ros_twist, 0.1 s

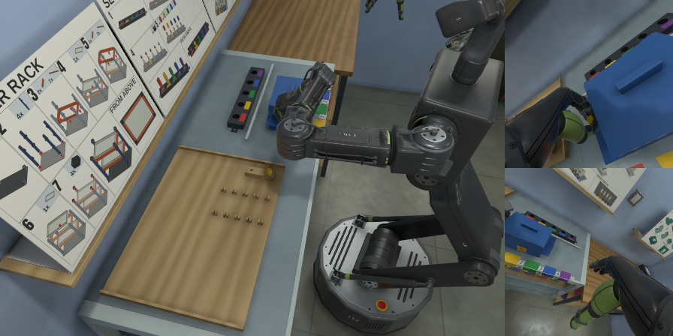R 314 -374 1167, 0 0 -100, 100 0 0, 96, tips 15 -12 123, 21 106 124, 4 106 125, -13 107 122, -28 104 102. L 482 25 916, -2 -3 -100, -96 -29 3, 11, tips 15 -33 124, 24 -60 125, 6 -59 125, -11 -43 57, -22 -42 51. Base. Camera 112 955 1778, 32 -58 -75, -88 -48 0

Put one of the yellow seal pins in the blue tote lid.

right_twist: {linear: {x: 0.000, y: 0.000, z: 0.000}, angular: {x: 0.00, y: 0.00, z: 0.00}}
right_gripper: {position: 0.096}
right_thumb: {thumb_x: 0.000, thumb_y: 0.000, thumb_z: 0.000}
right_index: {index_x: 0.000, index_y: 0.000, index_z: 0.000}
right_middle: {middle_x: 0.000, middle_y: 0.000, middle_z: 0.000}
right_ring: {ring_x: 0.000, ring_y: 0.000, ring_z: 0.000}
right_little: {little_x: 0.000, little_y: 0.000, little_z: 0.000}
left_twist: {linear: {x: -0.001, y: -0.002, z: -0.036}, angular: {x: 0.00, y: 0.00, z: 0.00}}
left_gripper: {position: 0.000}
left_thumb: {thumb_x: 0.000, thumb_y: -0.011, thumb_z: -0.005}
left_index: {index_x: 0.000, index_y: 0.000, index_z: 0.000}
left_middle: {middle_x: 0.000, middle_y: 0.000, middle_z: 0.000}
left_ring: {ring_x: 0.000, ring_y: 0.000, ring_z: 0.000}
left_little: {little_x: 0.000, little_y: 0.000, little_z: 0.000}
cmd_vel: {linear: {x: 0.000, y: 0.000}, angular: {z: 0.00}}
